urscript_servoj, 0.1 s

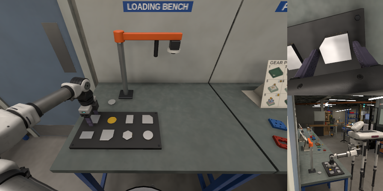R joints -80 105 98 97 76 82 -104, 684 282 889, -2 0 -100, 100 -1 -2, 73. Torso joints 597. Base. Head 0 39. Camera 256 0 1400, 78 0 -63, 0 -100 0
servoj([-1.3951, 1.8288, 1.7162, 1.6871, 1.3212, 1.4238, -1.8166])
rq_move(85)
set_torso([0.597])
set_base([0.000, 0.000, 0.0000])
set_head([0.0005, 0.6792])

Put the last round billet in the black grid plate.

servoj([-1.3996, 1.8526, 1.6920, 1.6800, 1.2953, 1.4476, -1.8084])
set_base([0.000, 0.000, 0.0001])
set_head([0.0027, 0.6773])
